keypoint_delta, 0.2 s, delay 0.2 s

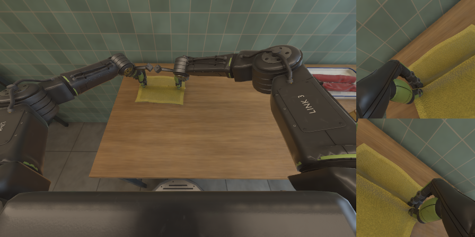R 4 508 541, -2 100 2, 5 -2 100, 1, tips 14 34 125, 25 48 125, 6 50 125, -10 43 56, -22 42 51. L -191 509 555, 4 100 0, -6 0 -100, 1, tips 15 -35 125, 24 -50 125, 7 -53 126, -10 -43 56, -22 -42 51. Base. Head 0 57. Camera 546, 0 84 54, 100 0 0

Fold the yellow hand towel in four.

R500490499500500505499500496t502522492i496491496m499491495r500500499l500500500 L500489500500500504500500495t502478492i497509496m499509495r500500500l500500500 B500500500
